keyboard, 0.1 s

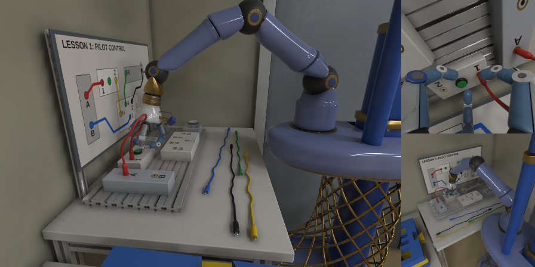R -195 287 700, -22 96 -14, -81 -26 -52, 43, tips 0 -28 133, 27 16 132, -26 15 132. Base. Camera 378, 0 32 95, 100 1 0

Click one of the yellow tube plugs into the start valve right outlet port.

> d19 r7 w12 i1 q2 l2 x1
